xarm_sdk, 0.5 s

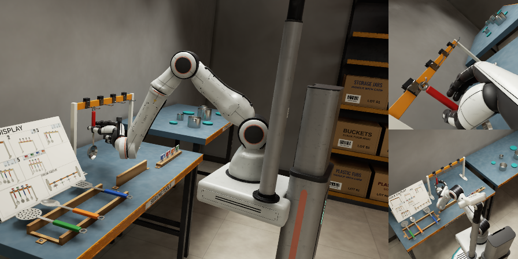R 798 65 207, 99 15 -2, 15 -99 3, 31, tips 21 39 176, 33 92 178, 10 92 178, -14 58 83, -31 57 75. Base. Camera -292 1181 595, 44 -87 -23, -87 -47 10
arm.set_servo_cartesian([798.1, 65.1, 207.0, 120.1, -87.9, 68.5])
arm.set_gripper_position(196)
arm.move_thumb(21.5, 39.3, 176.5)
arm.move_index(33.0, 91.8, 177.8)
arm.move_middle(9.6, 92.3, 178.1)
arm.move_ring(-14.2, 58.3, 82.9)
arm.move_little(-31.1, 57.2, 75.1)
base.move(0.0, 0.0, 0.0)

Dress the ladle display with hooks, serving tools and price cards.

arm.set_servo_cartesian([720.8, 62.3, 208.2, 100.4, -84.2, 92.5])
arm.set_gripper_position(239)
arm.move_thumb(21.2, 35.6, 176.4)
arm.move_index(33.1, 95.3, 177.9)
arm.move_middle(8.9, 96.3, 178.2)
arm.move_ring(-14.2, 57.2, 91.3)
arm.move_little(-30.7, 56.2, 81.8)
base.move(0.2, -0.2, 0.0)
